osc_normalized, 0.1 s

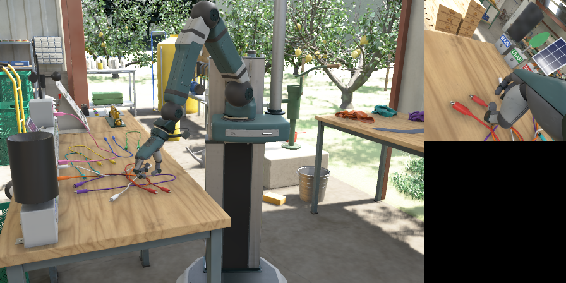R 391 -324 46, 2 -1 -100, 69 -73 2, 11, tips 17 28 106, 18 65 107, 6 44 75. Base. Camera 1569 -142 482, -97 2 -25, 2 100 1

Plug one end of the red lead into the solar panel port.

[-0.001, -0.008, -0.016, -0.001, 0.009, -0.003, 0.76, 0.000, 0.000, 0.000, 0.000, 0.000, 0.000, 0.000, 0.000, 0.000, 0.000, 0.000, 0.000]
